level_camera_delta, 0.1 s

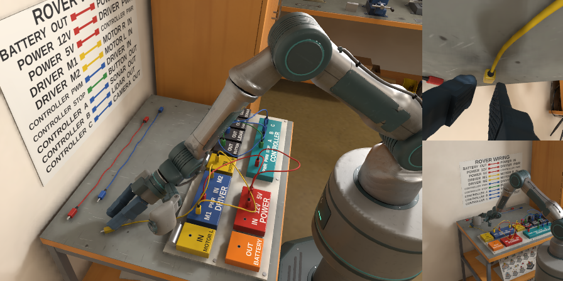R -211 692 477, -73 54 -42, 41 -14 -90, 20. Base. Camera 726, 4 65 76, 100 -5 0

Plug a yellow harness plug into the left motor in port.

R493511494500500500500 B500500500
